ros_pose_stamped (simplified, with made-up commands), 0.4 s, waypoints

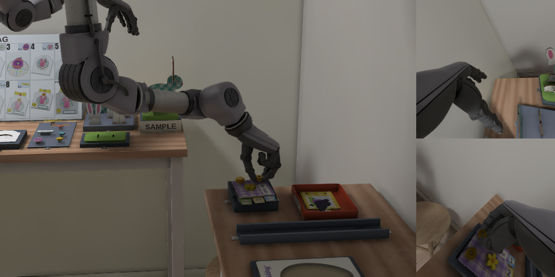R 418 -358 50, -1 1 -100, 90 -44 -2, 12, tips 14 33 124, 22 62 125, 5 58 124, -12 41 57, -27 38 53. L 592 424 282, 0 0 -100, -100 0 0, 96, tips 15 12 123, 26 -105 124, 5 -106 125, -16 -106 122, -40 -102 103. Base. Camera -656 -1325 609, 65 69 -31, 73 -68 0
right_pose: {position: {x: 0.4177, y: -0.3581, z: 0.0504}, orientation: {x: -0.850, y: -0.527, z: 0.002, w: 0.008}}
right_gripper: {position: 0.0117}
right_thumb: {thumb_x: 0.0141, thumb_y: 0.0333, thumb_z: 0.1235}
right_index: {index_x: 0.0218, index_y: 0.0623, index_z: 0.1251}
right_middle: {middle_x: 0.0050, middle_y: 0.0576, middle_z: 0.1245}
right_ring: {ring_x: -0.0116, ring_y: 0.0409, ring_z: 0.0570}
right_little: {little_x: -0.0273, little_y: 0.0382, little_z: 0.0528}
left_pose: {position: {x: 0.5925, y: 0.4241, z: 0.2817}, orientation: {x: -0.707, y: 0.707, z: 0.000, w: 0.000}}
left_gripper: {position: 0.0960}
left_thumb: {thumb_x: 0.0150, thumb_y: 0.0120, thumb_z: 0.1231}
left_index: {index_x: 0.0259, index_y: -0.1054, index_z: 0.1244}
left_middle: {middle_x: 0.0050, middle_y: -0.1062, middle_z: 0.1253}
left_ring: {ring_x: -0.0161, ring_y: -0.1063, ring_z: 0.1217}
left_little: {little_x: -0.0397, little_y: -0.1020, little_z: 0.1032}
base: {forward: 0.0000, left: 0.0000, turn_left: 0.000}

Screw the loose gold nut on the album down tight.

right_pose: {position: {x: 0.4210, y: -0.3567, z: 0.0505}, orientation: {x: -0.994, y: -0.107, z: 0.002, w: 0.002}}
right_gripper: {position: 0.0000}
right_thumb: {thumb_x: 0.0167, thumb_y: 0.0435, thumb_z: 0.1200}
right_index: {index_x: 0.0209, index_y: 0.0555, index_z: 0.1230}
right_middle: {middle_x: 0.0050, middle_y: 0.0538, middle_z: 0.1224}
right_ring: {ring_x: -0.0116, ring_y: 0.0426, ring_z: 0.0555}
right_little: {little_x: -0.0274, little_y: 0.0395, little_z: 0.0507}
left_pose: {position: {x: 0.5927, y: 0.4244, z: 0.2820}, orientation: {x: -0.707, y: 0.707, z: 0.000, w: 0.000}}
base: {forward: 0.0001, left: -0.0001, turn_left: 0.000}
